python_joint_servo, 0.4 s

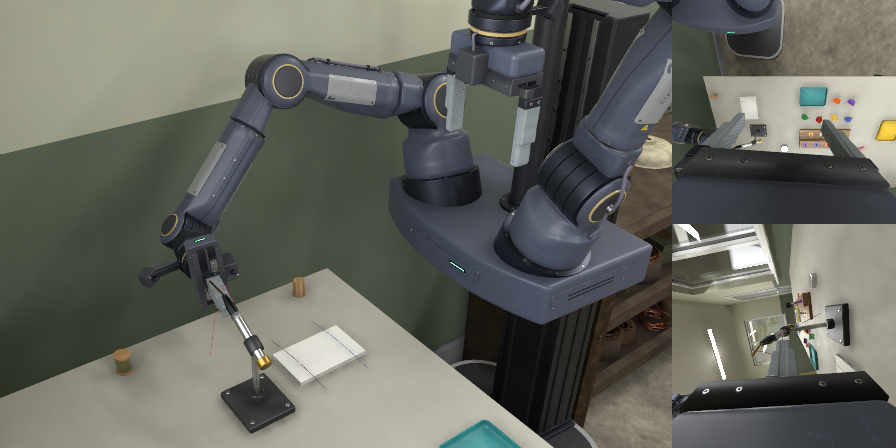R joints -1 74 -4 63 82 74 138, 623 60 916, 9 100 -1, -8 0 -100, 0. L joints 0 -2 12 82 -20 104 8, 351 275 1210, 0 0 -100, 0 100 0, 110. Torso joints 492. Camera 926 882 1567, -44 -74 -51, -86 51 0
right.servo_j([-0.025, 1.285, -0.068, 1.093, 1.438, 1.292, 2.415])
right.gripper.move(0.000)
left.servo_j([-0.005, -0.036, 0.207, 1.429, -0.344, 1.810, 0.140])
left.gripper.move(0.110)
torso.move(0.492)

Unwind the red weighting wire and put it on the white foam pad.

right.servo_j([-0.067, 1.234, -0.147, 1.071, 1.273, 1.372, 2.340])
left.servo_j([-0.004, -0.036, 0.206, 1.432, -0.344, 1.807, 0.140])
